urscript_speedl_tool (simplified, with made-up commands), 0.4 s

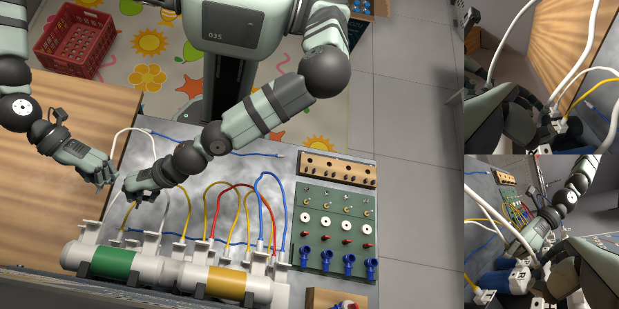R -201 678 214, 17 86 -48, 96 -26 -14, 2, tips 15 28 91, 15 48 92, 6 38 53, -8 37 47. L -142 764 206, -15 89 -43, 98 8 -16, 3, tips 14 -28 90, 15 -48 92, 6 -38 53, -9 -37 47. Base. Camera 956, 9 91 40, 100 -10 0

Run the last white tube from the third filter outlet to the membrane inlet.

right: speedl(in_tool([-0.040, -0.019, 0.067, -0.03, 0.11, -0.03]), a=5)
right: rq_move(255)
right: set_thumb([0.000, 0.000, 0.000])
right: set_index([0.000, 0.000, 0.000])
right: set_middle([0.000, 0.000, 0.000])
right: set_ring([0.000, 0.000, 0.000])
left: speedl(in_tool([-0.045, 0.019, 0.068, -0.04, 0.03, -0.07]), a=5)
left: rq_move(255)
left: set_thumb([0.000, 0.000, 0.000])
left: set_index([0.000, 0.000, 0.000])
left: set_middle([0.000, 0.000, 0.000])
left: set_ring([0.000, 0.000, 0.000])
set_base([0.000, 0.000, 0.000])
